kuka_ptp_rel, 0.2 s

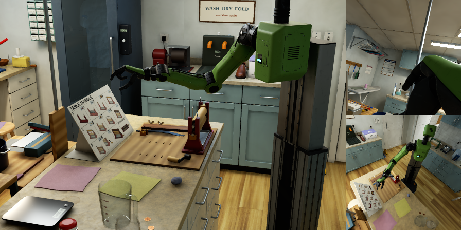R joints 15 36 97 -27 54, 662 -381 374, 81 4 -58, 55 -38 74, 30, tips 14 16 124, 15 78 125, 6 43 74, -10 40 66. Torso joints 901. Base. Camera 1152 1454 889, -36 -87 -34, -92 39 -1

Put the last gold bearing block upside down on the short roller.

PTP_REL {A1 -0.10, A2 -0.09, A3 -3.91, A4 -3.02, A5 -2.06}
GRIP(30.4)
